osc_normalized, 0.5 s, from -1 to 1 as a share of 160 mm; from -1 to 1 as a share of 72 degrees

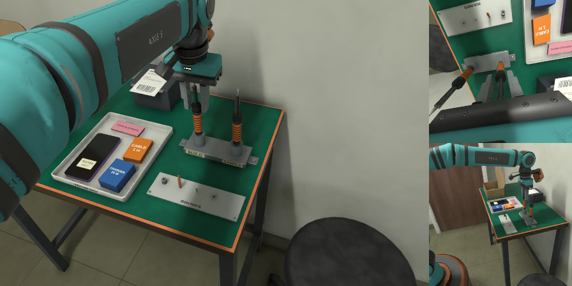R 767 -12 138, 0 0 -100, 5 100 0, 30. Camera 238 -217 582, 67 21 -71, 27 -96 -3

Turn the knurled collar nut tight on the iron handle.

[0.001, -0.002, 0.001, -0.003, -0.002, 0.831, 0.46]
